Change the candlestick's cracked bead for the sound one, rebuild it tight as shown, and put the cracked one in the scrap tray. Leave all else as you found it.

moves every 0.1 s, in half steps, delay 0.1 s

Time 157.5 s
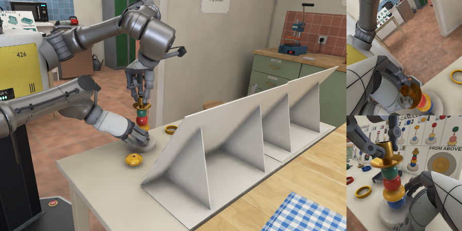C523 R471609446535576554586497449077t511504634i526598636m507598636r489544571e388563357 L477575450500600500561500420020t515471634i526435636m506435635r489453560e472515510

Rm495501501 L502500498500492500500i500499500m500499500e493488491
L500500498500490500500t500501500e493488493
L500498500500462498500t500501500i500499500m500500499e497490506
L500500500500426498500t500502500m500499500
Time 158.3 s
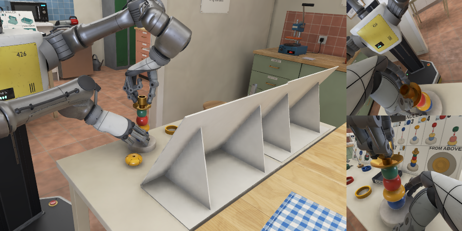C523 R471609446535576554586497449077t511504634i526598636m507598635r489544571e388563357 L477575450501600501599499487035t514477634i526425635m506426635r489455564e472511523

Rm495500501 L498500502498396500500t500498500r500501505e509526603
L500498502498396500500i500501500r500502504
L500496502498396500500r500501503e477474591
L498498502496396499500e464458581
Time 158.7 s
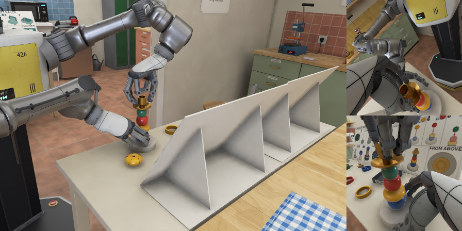C523 R471609446535576554586497449077t511504634i526598636m506598635r489544571e388563357 L478575450501600502580498560035t514475634i526424635m506424635r489456570e470511544

L498498500496398499500r500500501
L498498500496400499500e448434546
L498498500496410499500
L496496499496426499500e442416495
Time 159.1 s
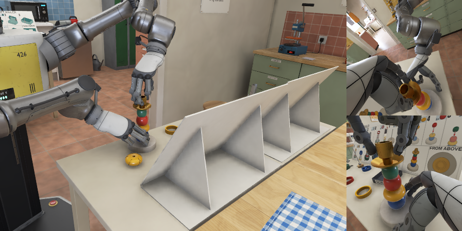C523 R471609446535576554586497449078t511504634i526598636m506598635r489544571e388563357 L478575450500600502527498596034t514475634i526424635m506424635r489456571e463502553

L496498497498436498500
Rm496499502 L498498500498440498500e428400444
L496498501500446498500e450436461
L493500503500452500500e494494499
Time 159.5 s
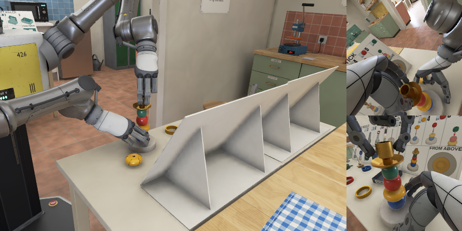C523 R471609446535576554586497449077t511504634i526598636m507598635r489544571e388563357 L478575450500600501471499596034t514475634i526424635m506424635r489456571e447480546

L498502502498454500500e527534523
Rm496499501 L502500500498450498500e537544522
L500500500500430498500e542546503
L498498498500410500500e534526467
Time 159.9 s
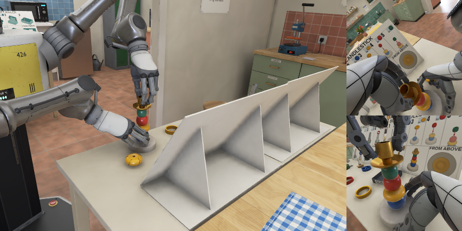C523 R471609446535576554586497449077t511504634i526598636m507598635r489544571e388563357 L478575450500600501438500578034t514475634i526424635m506424635r489456571e453487550

L498498498498400500500
L496500497500398498500e487464396
L496500499502398498500
L498500500502396500500e468462375
